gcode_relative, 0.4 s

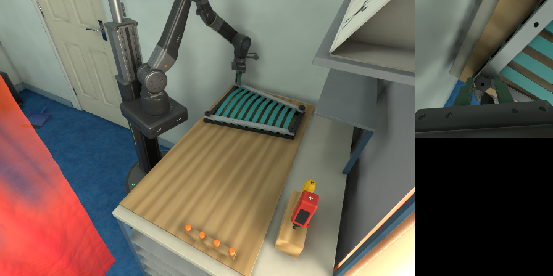R 226 466 62, 0 0 -100, 79 -62 0, 38. Base. Camera 1010 -538 745, -53 52 -67, 69 72 1

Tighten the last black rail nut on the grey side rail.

G91 G1 X-0.2 Y-0.3 Z0.1 A-0.1 B-0.1 C2.8 S0.0
